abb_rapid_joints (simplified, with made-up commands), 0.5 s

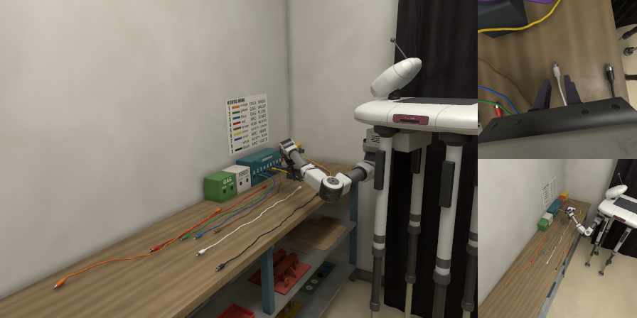R joints -97 81 71 117 69 95 51, 584 194 70, 12 -41 -90, -96 -27 0, 26. Torso joints 557. Base. Camera -655 1452 668, 79 -56 -26, -59 -80 -7
MoveAbsJ [-97.3,81.5,71.2,117.2,68.6,95.2,50.9], v10, fine, tool0;
g_MoveTo 25.9;
Set_torso [557.4];
Set_base [0.0,0.0,0.0];

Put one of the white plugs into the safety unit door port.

MoveAbsJ [-96.6,77.9,77.0,120.0,74.5,91.1,49.6], v150, fine, tool0;
